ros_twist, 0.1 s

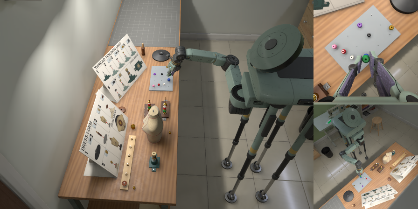R 646 -368 88, 27 -24 -93, -67 -74 0, 20. Base. Camera 614 1053 1360, 6 -66 -75, -100 -7 -2

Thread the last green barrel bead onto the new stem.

twist: {linear: {x: -0.001, y: 0.229, z: 0.059}, angular: {x: -0.11, y: -0.19, z: 0.30}}
gripper: {position: 0.015}
cmd_vel: {linear: {x: 0.000, y: 0.000}, angular: {z: 0.00}}
